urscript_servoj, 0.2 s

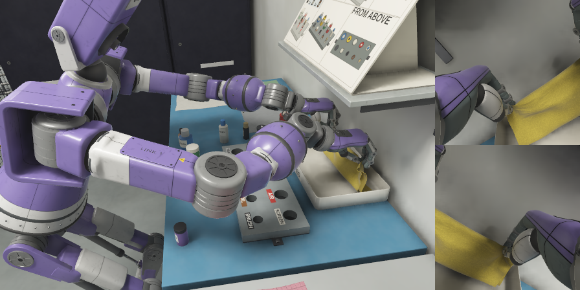R joints 105 25 -82 73 -164 51 -108, 761 -91 94, 47 0 -89, 89 0 47, 0, tips 14 47 121, 17 58 125, 3 54 124, -13 52 121. L joints 97 23 -67 73 12 -52 61, 761 94 94, 46 0 -89, -89 1 -46, 0, tips 13 -42 122, 22 -51 126, 5 -53 124, -12 -47 122. Torso joints 358. Base. Camera 344 -743 597, 5 85 -52, 99 -11 -8
servoj([1.8325, 0.4338, -1.4254, 1.2749, -2.8664, 0.8897, -1.8830]) # right
rq_move(255) # right
set_thumb([0.014, 0.047, 0.121]) # right
set_index([0.017, 0.058, 0.125]) # right
set_middle([0.003, 0.054, 0.124]) # right
set_ring([-0.013, 0.052, 0.121]) # right
servoj([1.6929, 0.4042, -1.1737, 1.2729, 0.2150, -0.9144, 1.0625]) # left
rq_move(255) # left
set_thumb([0.013, -0.042, 0.122]) # left
set_index([0.022, -0.051, 0.126]) # left
set_middle([0.005, -0.053, 0.124]) # left
set_ring([-0.012, -0.047, 0.122]) # left
set_torso([0.358])
set_base([0.000, 0.000, 0.0000])

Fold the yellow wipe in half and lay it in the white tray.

servoj([1.8617, 0.4639, -1.5172, 1.3367, -2.8595, 0.9063, -1.7954]) # right
set_thumb([0.020, 0.071, 0.106]) # right
set_index([0.019, 0.038, 0.116]) # right
set_middle([0.005, 0.047, 0.120]) # right
set_ring([-0.013, 0.051, 0.121]) # right
servoj([1.6624, 0.4270, -1.1758, 1.3334, 0.1965, -0.9480, 1.0893]) # left
set_thumb([0.020, -0.072, 0.107]) # left
set_index([0.018, -0.025, 0.113]) # left
set_middle([0.005, -0.045, 0.120]) # left
